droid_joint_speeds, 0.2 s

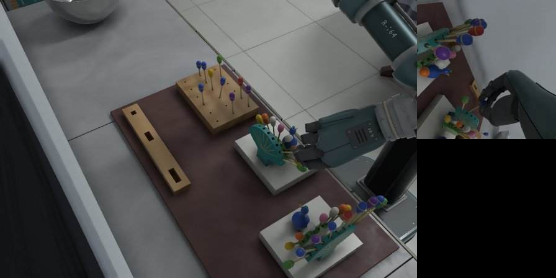R joints 105 -1 -106 89 60 -105 70, 554 59 1049, 7 -64 -77, 100 4 5, 2, tips 15 40 124, 24 58 126, 6 55 124, -10 43 56, -22 42 51. Torso joints 701. Base. Camera 905 301 1585, -32 -52 -79, -85 53 0

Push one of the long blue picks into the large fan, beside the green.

[-0.01, 0.04, -0.01, 0.04, -0.02, 0.01, 0.01, 1.00, 0.000, 0.000, 0.000, -0.003, -0.005, -0.002, 0.000, 0.000, 0.000, 0.000, 0.000, 0.000, 0.000, 0.000, 0.000, 0.000, 0.000, 0.000, 0.00]
